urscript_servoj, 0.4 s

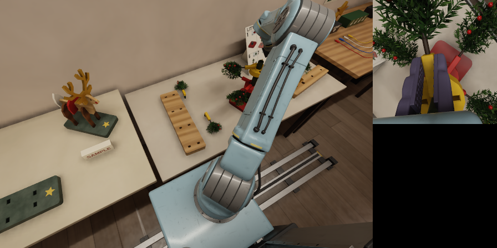R joints 58 46 19 78 -77 71 -96, 421 -540 306, -27 -50 -82, -88 47 0, 13. Torso joints 533. Base. Camera 3 152 808, 49 -25 -83, -46 -89 0
servoj([1.0124, 0.8001, 0.3386, 1.3658, -1.3368, 1.2455, -1.6792])
rq_move(209)
set_torso([0.533])
set_base([0.000, 0.000, 0.0000])

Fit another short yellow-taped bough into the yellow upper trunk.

servoj([0.9940, 0.8086, 0.3344, 1.3615, -1.3379, 1.2588, -1.6754])
rq_move(255)
